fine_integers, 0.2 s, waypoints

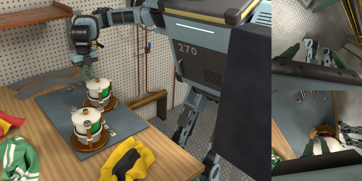R 420 -379 947, 0 0 -100, -98 18 0, 24. L 153 222 708, 8 -29 -95, 37 -88 30, 110. Base. Camera 976 542 1487, -59 -63 -51, -72 69 -3
41976,-37940,94718,20085,-24116,52,2385,15339,22151,70814,27787,5549,353,11000,0,0,0

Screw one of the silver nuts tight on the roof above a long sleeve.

41967,-37949,94716,20998,-23327,67,0,15329,22132,70796,27787,5549,353,11000,-18,-14,0
